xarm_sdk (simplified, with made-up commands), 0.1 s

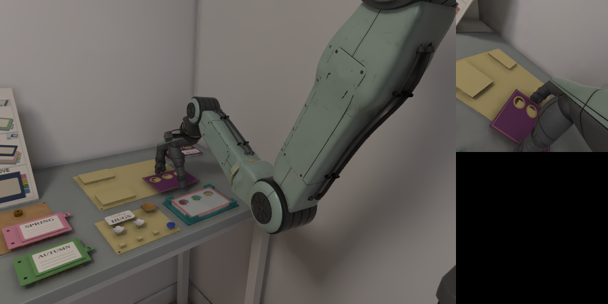R 678 -25 23, 0 0 -100, 100 6 0, 110, tips 19 -10 148, 30 117 152, 8 122 150, -13 48 80. Base. Camera -110 393 461, 72 -58 -37, -60 -80 8
arm.set_servo_cartesian([677.9, -25.5, 23.1, 179.9, 0.0, 93.4])
arm.set_gripper_position(813)
arm.move_thumb(19.3, -9.6, 148.2)
arm.move_index(30.3, 117.3, 151.5)
arm.move_middle(7.7, 122.1, 149.5)
arm.move_ring(-13.4, 48.4, 79.8)
base.move(0.0, 0.0, 0.0)

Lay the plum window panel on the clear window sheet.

arm.move_thumb(19.3, -5.6, 148.2)
arm.move_index(30.3, 124.3, 149.5)
arm.move_middle(7.7, 120.1, 149.6)
arm.move_ring(-13.4, 48.3, 79.2)
